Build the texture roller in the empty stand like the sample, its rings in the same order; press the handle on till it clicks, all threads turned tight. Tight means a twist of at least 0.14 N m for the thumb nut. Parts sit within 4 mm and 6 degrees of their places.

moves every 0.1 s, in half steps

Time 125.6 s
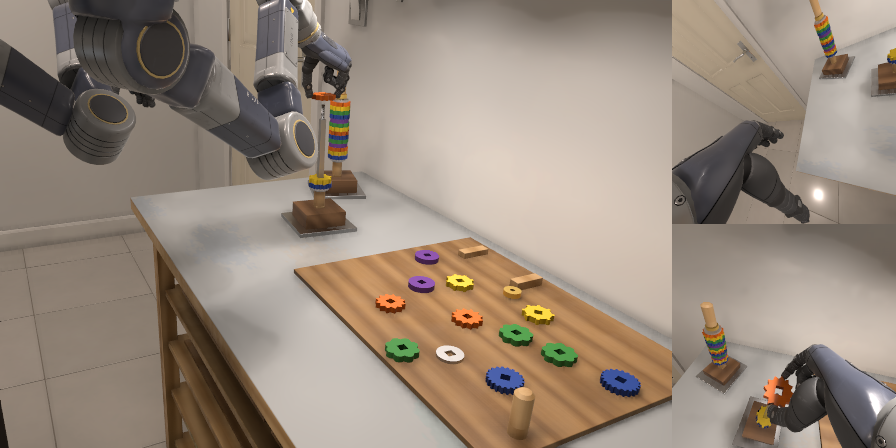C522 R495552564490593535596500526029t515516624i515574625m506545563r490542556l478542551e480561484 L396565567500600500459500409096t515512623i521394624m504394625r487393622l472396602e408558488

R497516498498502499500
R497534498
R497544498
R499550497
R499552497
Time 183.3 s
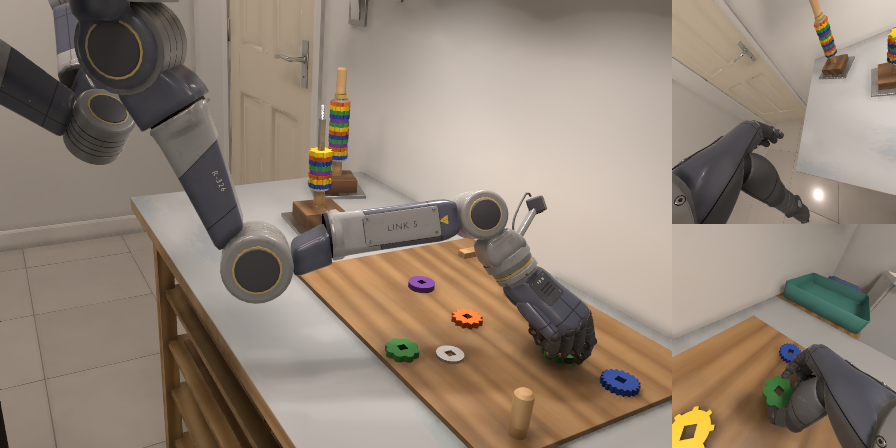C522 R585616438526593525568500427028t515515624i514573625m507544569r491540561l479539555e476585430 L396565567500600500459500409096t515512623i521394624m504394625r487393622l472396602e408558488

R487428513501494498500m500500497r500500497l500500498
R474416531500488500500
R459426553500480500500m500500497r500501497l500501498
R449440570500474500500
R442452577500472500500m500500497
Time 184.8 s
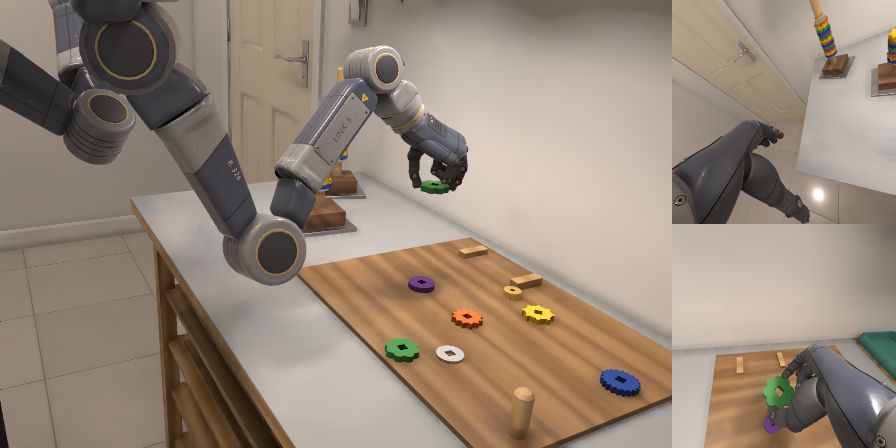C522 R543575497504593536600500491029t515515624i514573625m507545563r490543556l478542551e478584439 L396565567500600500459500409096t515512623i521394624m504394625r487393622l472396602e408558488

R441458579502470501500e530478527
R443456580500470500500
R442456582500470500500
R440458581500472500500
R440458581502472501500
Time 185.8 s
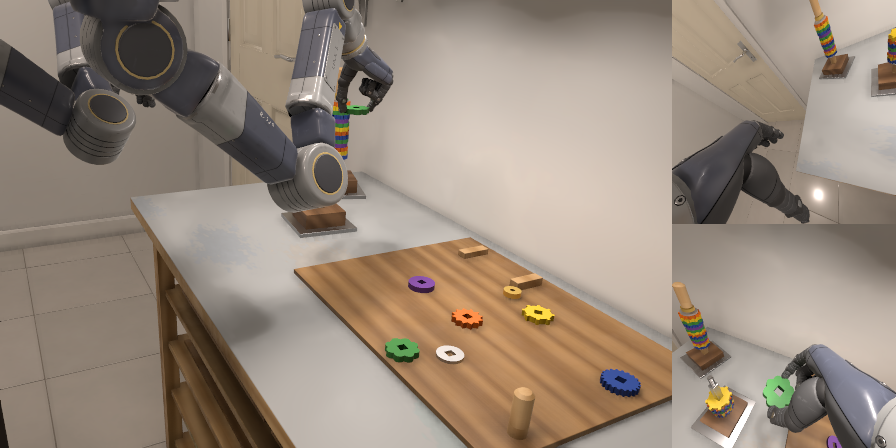C522 R510553543483593532589501546029t515515624i514573625m507545563r490543556l478542551e491567464 L396565567500600500459500409096t515512623i521394624m504394625r487393622l472396602e408558488

R439480582501470498500e496470549
R446490575501474498500e493476543
R452496565502478501500e491482534
R461500549502484501500
R471502536500488500500
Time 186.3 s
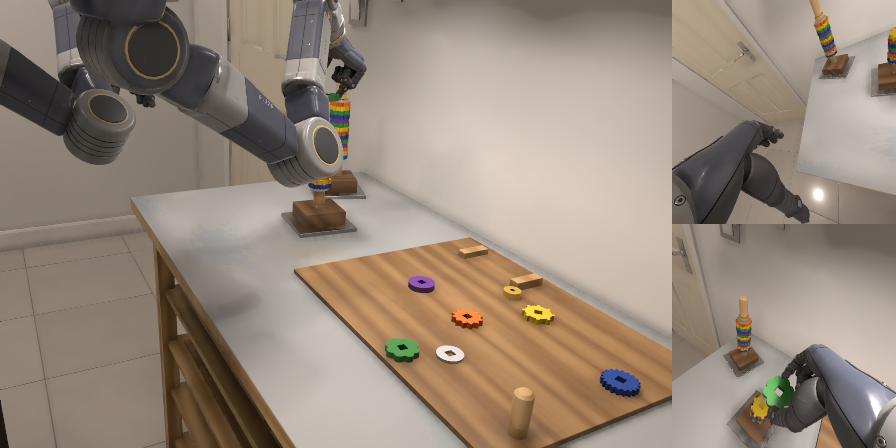C522 R497552561476593527577501564029t515515624i514573625m507545563r490543556l478542551e489560475 L396565567500600500459500409096t515512623i521394624m504394625r487393622l472396602e408558488

R482500522501492498500
R488500512503496499500
R492500505502498501500
hold
hold
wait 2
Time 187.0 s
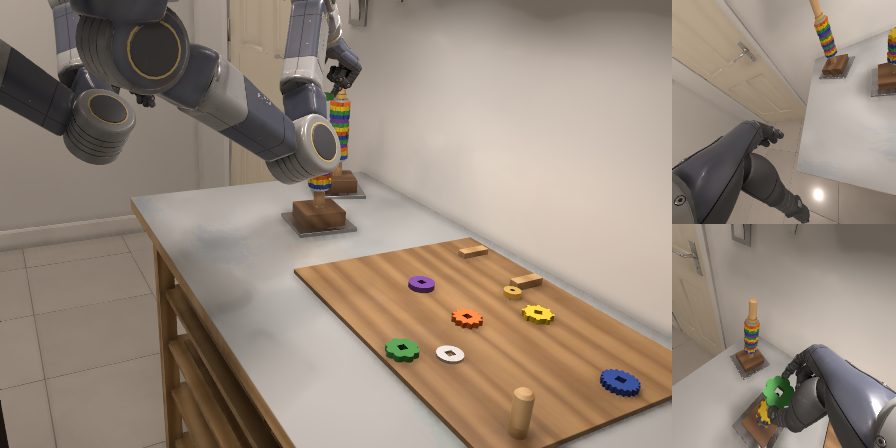C522 R495552564476593527575500566029t515515624i514573625m507545563r490543556l478542551e488560476 L396565567500600500459500409096t515512623i521394624m504394625r487393622l472396602e408558488

R499514497500498500500
R499530497499496502500
R498540499
R498546499
R498546499
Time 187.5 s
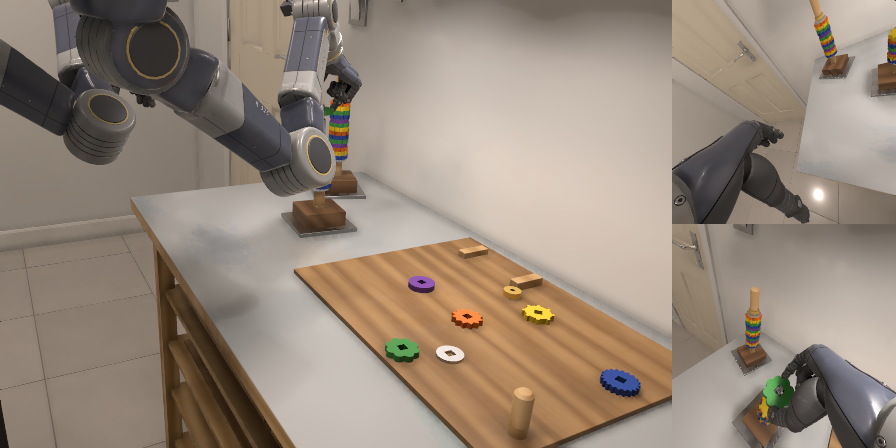C522 R495560564474593526573502568029t515515624i514573625m507545563r490543556l478542551e486565473 L396565567500600500459500409096t515512623i521394624m504394625r487393622l472396602e408558488

R498544499
R498548499t499516498i502486498
R498552496
R498546496
R498534499t501511499i502488498e495514485
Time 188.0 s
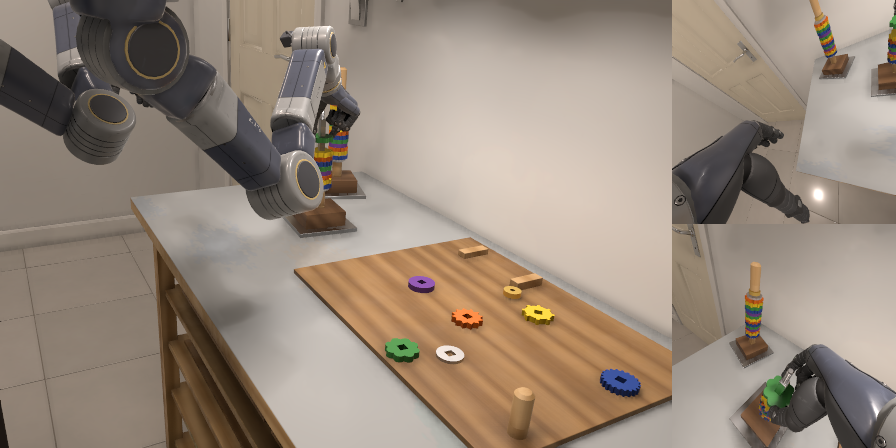C522 R495575564474593526574501568028t513516624i515574626m507545563r490543556l478542551e482572468 L396565567500600500459500409096t515512623i521394624m504394625r487393622l472396602e408558488

R497522501t501503499i501496499
R498514499t501499500i500501500
Rt500498500i499502500
Rt500497500i499503500
R497498498t500496500i500504500
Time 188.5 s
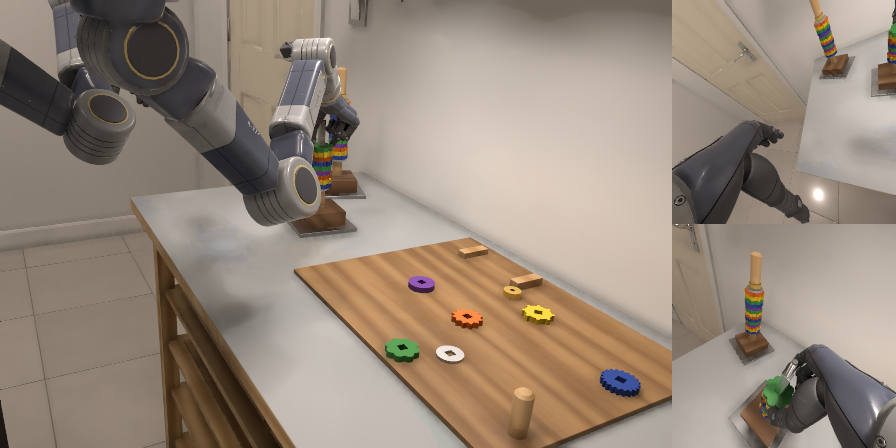C522 R496579564474593526573501568032t514514624i515576626m507545563r490543556l478542551e482574467 L396565567500600500459500409096t515512623i521394624m504394625r487393622l472396602e408558488

Rt501497500i501505500m500499505r500498504l500499504
Rt501499500m500500506r500499504l500499503
Ri500502500m500500506r500498507l501498506
R498498499t501501500m500500506l500499503
Rr500499505l500500503
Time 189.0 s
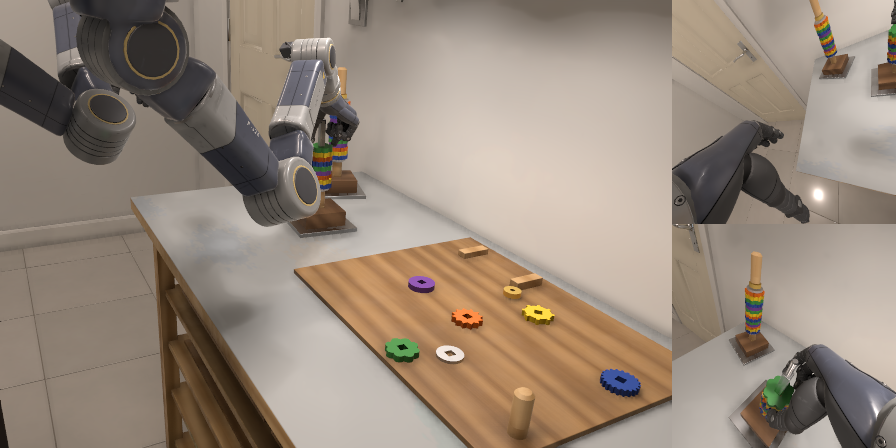C522 R495579564474593526574501568037t515511624i515581626m507544571r490540563l478540557e481574467 L396565567500600500459500409096t515512623i521394624m504394625r487393622l472396602e408558488

R500498496t500499500i500502500m500500503r500500502l500500502
R512494484t500498500r500500502
R526492469
R540494449l501500501
R552498433500502500500
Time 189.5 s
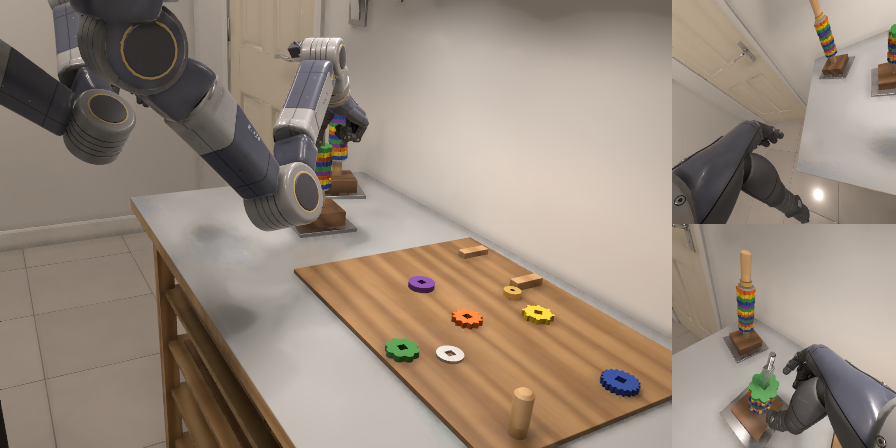C522 R501578557474593526574501568039t515510624i515583626m507544574r490540566l478539559e482575463 L396565567500600500459500409096t515512623i521394624m504394625r487393622l472396602e408558488

R554510425500504500500
R550524420500506500500
R546534420501508498500e483530443
R544540419499510497500
R543544421498510499500
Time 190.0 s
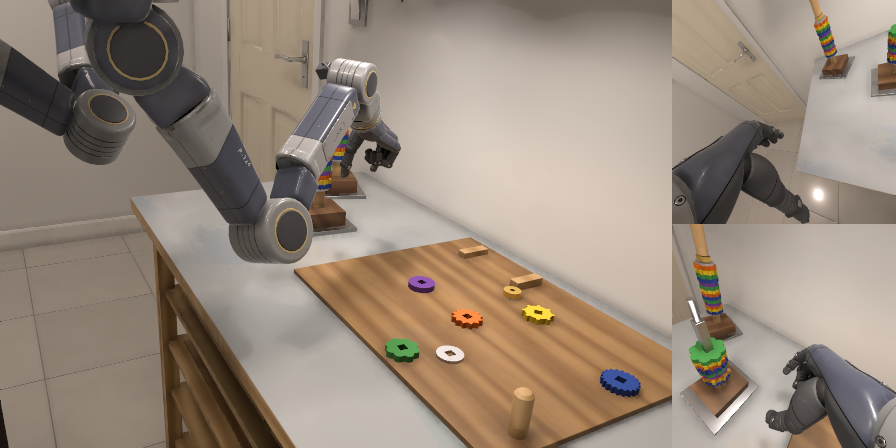C522 R516585536477593528578500563039t515510624i515583626m507544574r490540566l479540559e478583448 L396565567500600500459500409096t515512623i521394624m504394625r487393622l472396602e408558488

R543544421500508500500
R541544420500508500500
R541544420498510499500
R543542421498510499500
R543542421500510500500
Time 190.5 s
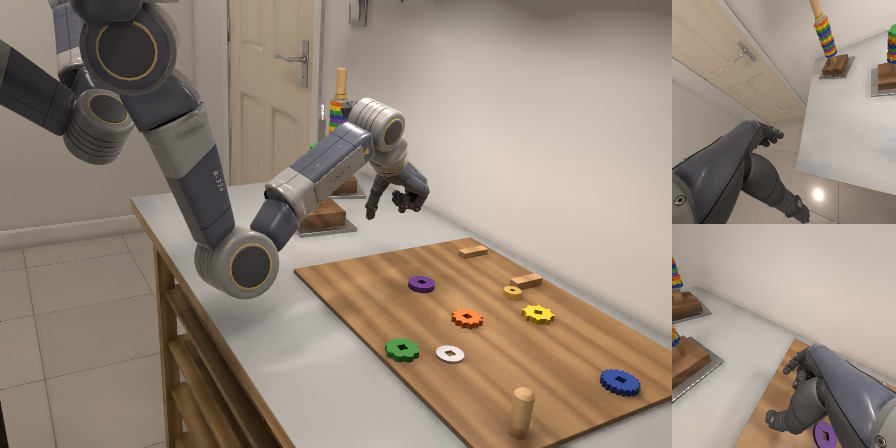C522 R528598513479593530583501555039t515510624i515583626m507544574r490540566l479540559e468590437 L396565567500600500459500409096t515512623i521394624m504394625r487393622l472396602e408558488

R542542422501510498500
R541540424499508497500
R536534433498508499500
R528530445500506500500
R521522457500506500500
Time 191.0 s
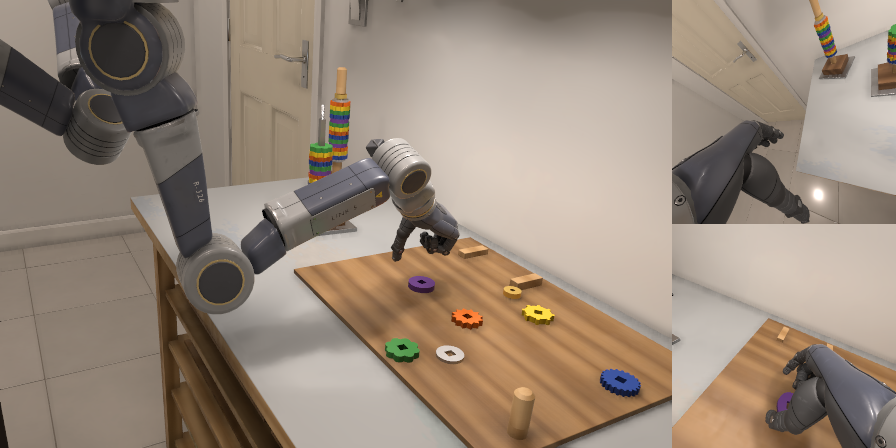C522 R539609494482593532587500549039t515510624i515583626m507544574r490540566l479540559e462592433 L396565567500600500459500409096t515512623i521394624m504394625r487393622l472396602e408558488

R515516467
R508510479498502499500
R505504487
R501500494
hold
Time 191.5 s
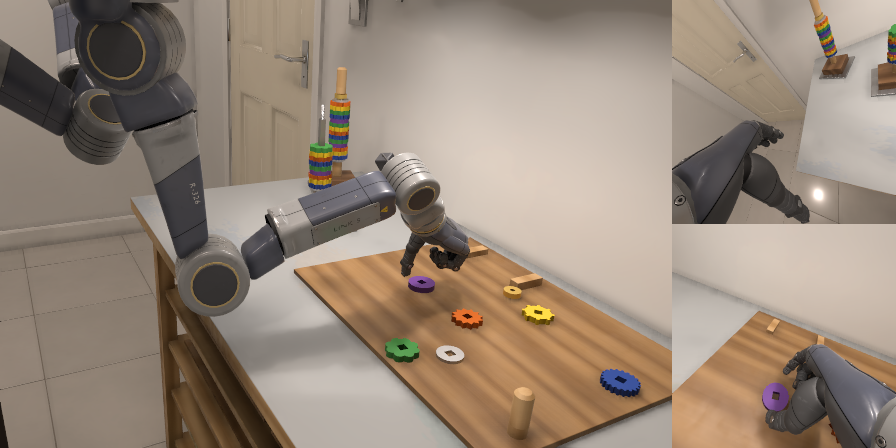C522 R542612489483593531588500547039t515510624i515583626m507544574r490540566l479540559e461592433 L396565567500600500459500409096t515512623i521394624m504394625r487393622l472396602e408558488

hold
hold
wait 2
R500510500
R500524500503502499500t500501500i500499500
R498528499
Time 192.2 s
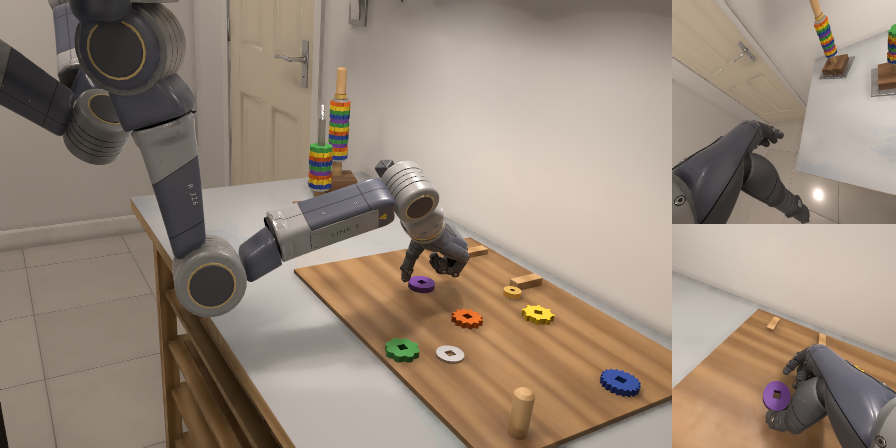C522 R543615489483593533589500546038t515510624i515583626m507544574r490540566l479540559e460592433 L396565567500600500459500409096t515512623i521394624m504394625r487393622l472396602e408558488

R498526499t500504500i500496500
R498518499t500505500i500495500
R497510501i500495500
Rt500504500
Ri500498500
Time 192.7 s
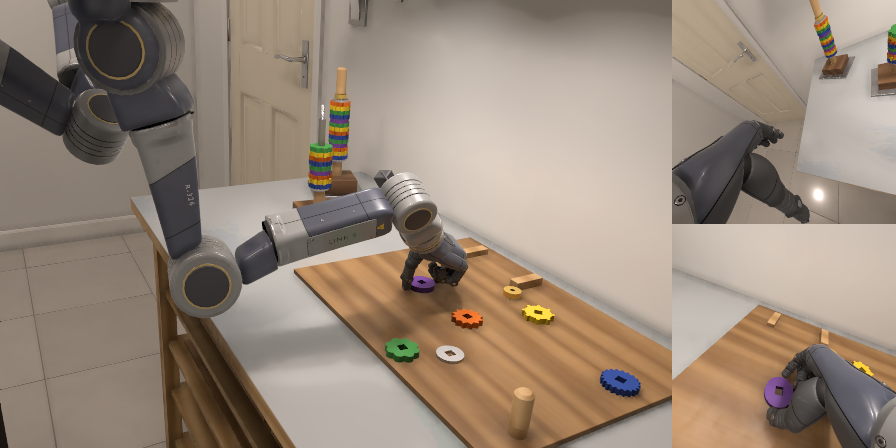C522 R543619489483593533589500546032t515513624i515577626m507544574r490540566l479540559e459592433 L396565567500600500459500409096t515512623i521394624m504394625r487393622l472396602e408558488

R498502499t500501500i500498500
Rt500506499i500493499m500500499r500500499l500500499
Rt500512499i501488498m500500497r500500497l500500497
Rt501517498i502486497
Rm500500497r500500497l501500498
R497490501t500517498i501489498m500500497r500500497l501501498
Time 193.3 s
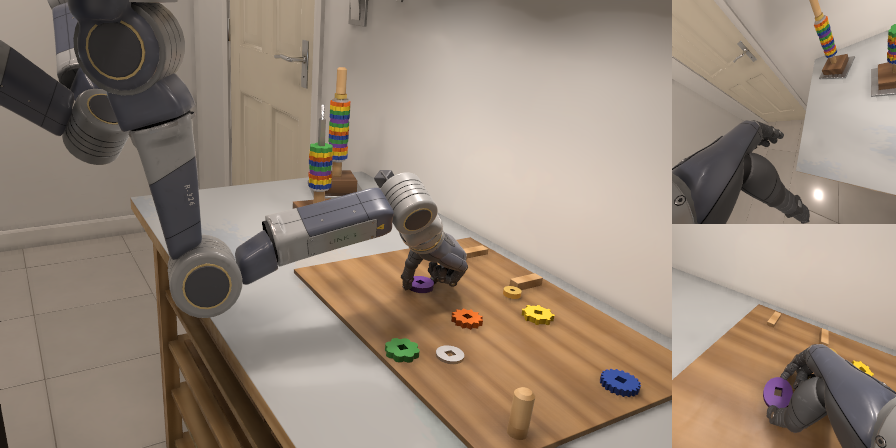C522 R542619489483593532589500546027t516515624i516570625m507544570r490540563l479540556e459592433 L396565567500600500459500409096t515512623i521394624m504394625r487393622l472396602e408558488

R497472501m500500497r500500497l500501498e511496493
R494446506i501487497m500500497r500500497l500500498
R490422513500502500500t501512498i501488498m500500497r500500497l500500498
R479414527500504500500t501507499i501493499m500500497l500501498
R469418544500506500500t501506499m500500497r500501498
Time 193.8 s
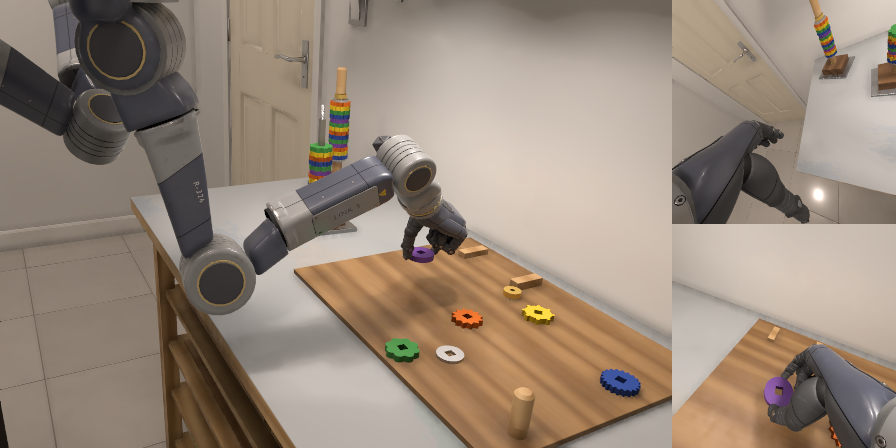C522 R540603493484593533589500545026t515517625i515572625m507544565r490540559l479541553e463591433 L396565567500600500459500409096t515512623i521394624m504394625r487393622l472396602e408558488

R462426556500506500500t500508499i501491498m500501498l500501499
R458430563500506500500t500510499i501490498
R454434566500508500500t500512499i501489498r499501499l500500499
R454436566500508500500t501513498i502488497m500500499
R454436566500508500500t501515497i502486497r500501499
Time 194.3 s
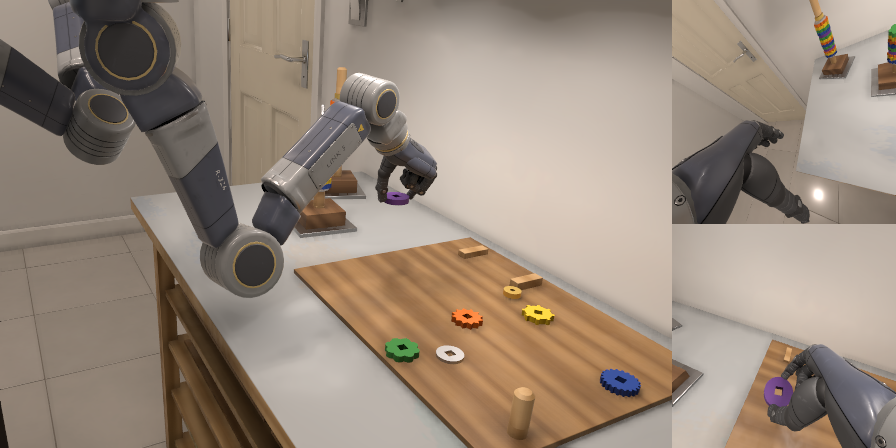C522 R530586508486593533592500539026t515517625i515571625m507545563r490541557l478542552e471588439 L396565567500600500459500409096t515512623i521394624m504394625r487393622l472396602e408558488

R454434566500508500500r500501499
R456434565502508501500e548466545
R455436567502508501500t501514498r500501499e546460551
R454436566500508500500
R454436566500508500500
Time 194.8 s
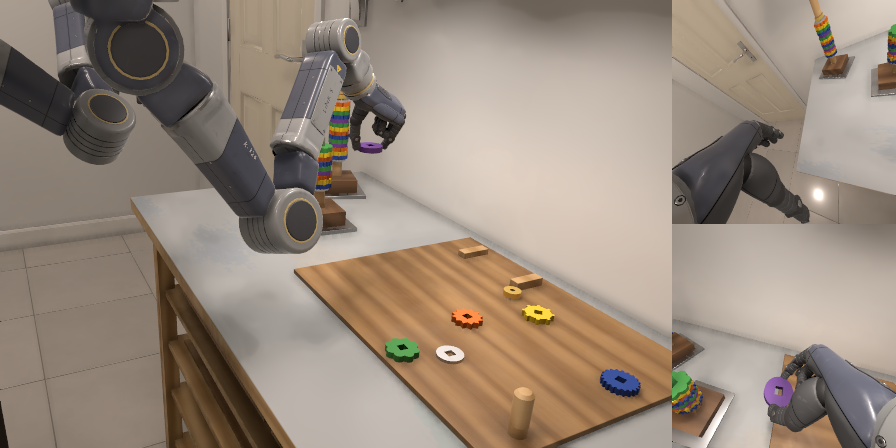C522 R517567529489593535595500530026t515517624i515571625m507545563r490543556l478541551e483578453 L396565567500600500459500409096t515512623i521394624m504394625r487393622l472396602e408558488

R454438566500508500500
R452442569500508500500
R450452572500508500500t501512498i501488497
R448464576500508500500t501513498i501487497
R451478571500508500500t501512498i501488497e490460559
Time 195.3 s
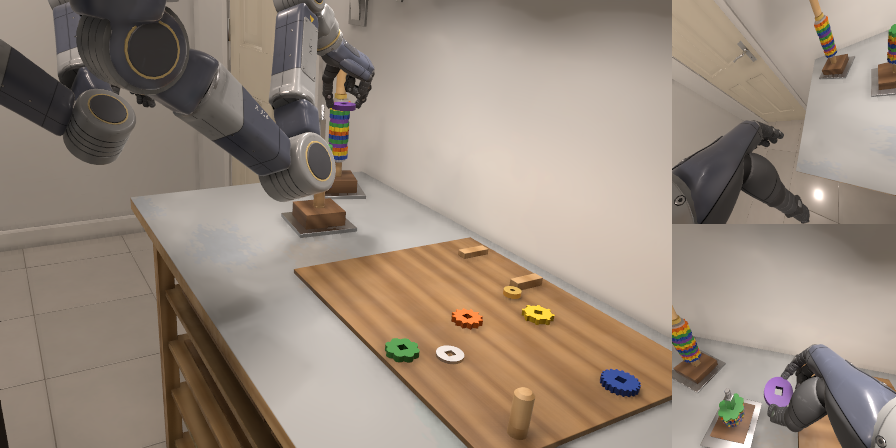C522 R506554547491593535597500523026t515517624i515571625m507545563r490543556l478541551e486564474 L396565567500600500459500409096t515512623i521394624m504394625r487393622l472396602e408558488

R456488562501506498500t501510498i501490498
R463496550503504499500t501512498i502489498
R473500537502504501500t500508499i501493499
R480502525500504500500t500506499i501495499m500500501r500500501
R486502515m500500502l500500501
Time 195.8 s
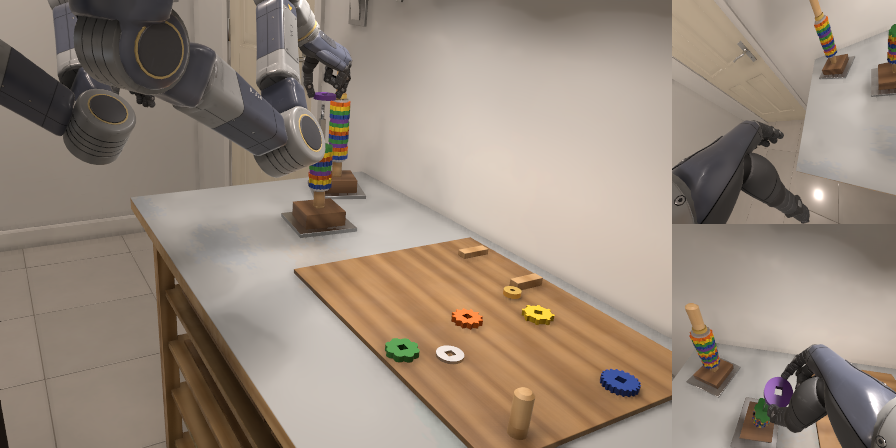C522 R496552563494593535598500517027t516517624i515572625m507545563r490543556l478541551e482559484 L396565567500600500459500409096t515512623i521394624m504394625r487393622l472396602e408558488

R493500508
R496498502t501508500i501492499
Rt501509499i501491498
Rt500511499i501490498m500500499l501500499
Rt500509499i501491499r499500499
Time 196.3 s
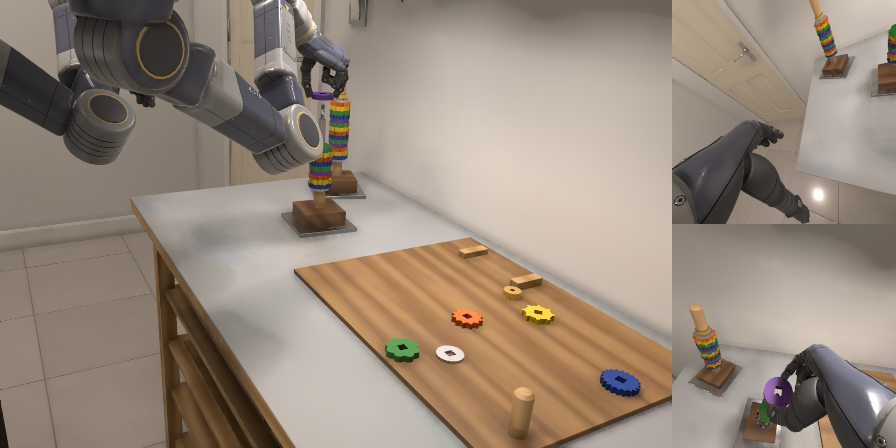C522 R495552564494593536598500517026t516517624i515571625m507545564r490543557l478541552e481558484 L396565567500600500459500409096t515512623i521394624m504394625r487393622l472396602e408558488

Rt500511498i501490498
Rt500509499i501491499m500500499
Rt500506499i500494499
Rm500500501r500500501l500500501
R499502497500498500500i501494499
